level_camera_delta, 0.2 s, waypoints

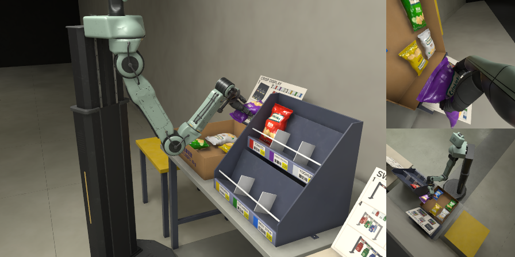R 264 516 1713, 74 64 21, -28 0 96, 70, tips 20 12 149, 30 102 150, 8 101 150, -13 49 78. Base. Camera 1562, 0 33 94, 100 1 0

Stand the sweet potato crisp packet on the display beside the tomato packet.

R498392464520521487497t499502500i500499500m500499500r500500500 B500500500
